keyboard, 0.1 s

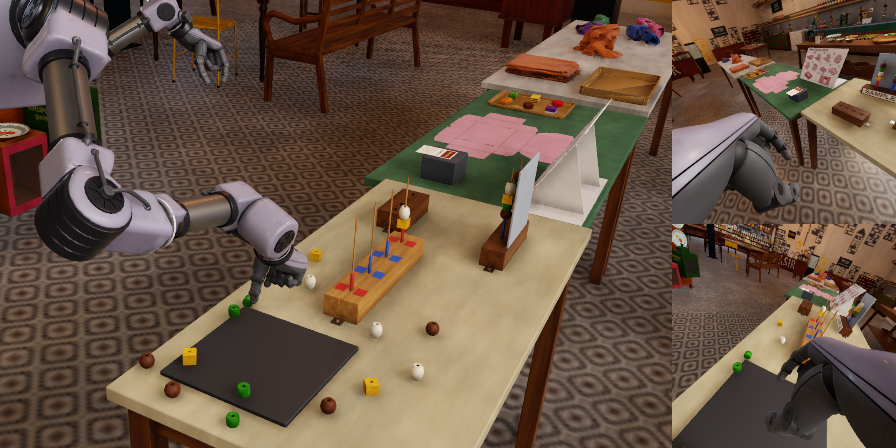R -90 706 1194, -26 96 12, 46 1 89, 26, tips 15 18 124, 23 74 125, 5 44 74, -11 40 66, -27 38 60. L -287 524 1942, 23 93 -30, -70 -6 -71, 18, tips 15 -24 124, 22 -69 126, 5 -44 74, -11 -40 66, -27 -38 59. Base. Camera 857, 2 43 90, 100 -6 0

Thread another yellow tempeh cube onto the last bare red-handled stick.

R> a18 f14 s6 q4 x8 thumb -1 -14 2 index 1 16 4 middle 0 -1 2 ring 0 0 2 little 0 -1 2
